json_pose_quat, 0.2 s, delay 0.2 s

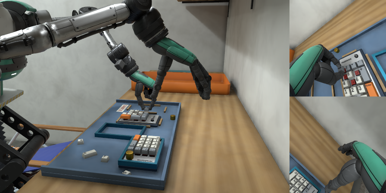R 606 -250 195, 0 0 -100, 100 0 0, 96, tips 15 -12 123, 21 106 124, 4 106 125, -13 107 122, -28 104 102. L 547 63 63, 0 0 -100, -100 9 0, 3, tips 16 -33 124, 16 -58 125, 6 -45 63, -10 -42 56, -22 -42 51. Base. Camera 498 -825 347, 4 96 -27, 100 -5 -1
{"right": {"position": [0.606, -0.250, 0.195], "rotation": [0.000, -0.707, -0.707, 0.000], "gripper": 0.096, "thumb": [0.015, -0.012, 0.123], "index": [0.021, 0.106, 0.124], "middle": [0.004, 0.106, 0.125], "ring": [-0.013, 0.107, 0.122], "little": [-0.028, 0.104, 0.102]}, "left": {"position": [0.547, 0.063, 0.063], "rotation": [0.000, -0.674, 0.739, 0.000], "gripper": 0.003, "thumb": [0.016, -0.033, 0.124], "index": [0.016, -0.058, 0.125], "middle": [0.006, -0.045, 0.063], "ring": [-0.010, -0.042, 0.056], "little": [-0.022, -0.042, 0.051]}, "base": [0.000, 0.000, 0.000]}

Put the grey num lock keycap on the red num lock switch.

{"right": {"position": [0.606, -0.249, 0.195]}, "left": {"position": [0.547, 0.063, 0.052], "rotation": [0.001, -0.675, 0.738, 0.001], "gripper": 0.000, "thumb": [0.016, -0.036, 0.123], "index": [0.017, -0.054, 0.124], "ring": [-0.010, -0.043, 0.056], "little": [-0.021, -0.041, 0.051]}}
